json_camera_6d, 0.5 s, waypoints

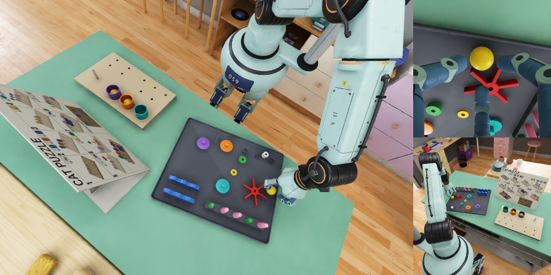R 248 179 649, -14 41 90, -64 66 -40, 39, tips 0 -27 147, 24 14 146, -24 14 147. Base. Camera 688, 14 -41 -90
{"arm": {"position": [0.248, 0.179, 0.649], "rotation": [0.757, 0.630, -0.173, -0.638, 0.656, -0.403], "gripper": 0.039, "thumb": [0.000, -0.027, 0.147], "index": [0.024, 0.014, 0.146], "middle": [-0.024, 0.014, 0.147]}, "base": [0.000, 0.000, 0.000]}

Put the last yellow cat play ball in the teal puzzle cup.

{"arm": {"position": [0.244, 0.191, 0.674], "rotation": [0.756, 0.634, -0.166, -0.639, 0.657, -0.401], "gripper": 0.031, "thumb": [0.000, -0.025, 0.146], "index": [0.021, 0.012, 0.145], "middle": [-0.021, 0.012, 0.146]}, "base": [0.000, 0.000, 0.000]}
